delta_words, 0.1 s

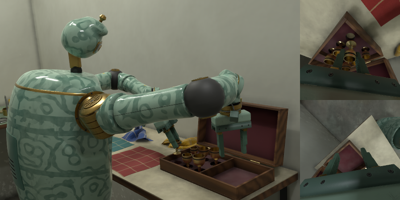R 223 414 1076, 2 100 -1, -99 2 -15, 60. L 66 483 1387, 39 91 -14, 36 -1 93, 30. Base. Camera 586, -2 21 98, 100 8 0

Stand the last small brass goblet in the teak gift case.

R away 1 tipaway 0 L right 1 down 20 near 5 cw 1 close 4 B500500500
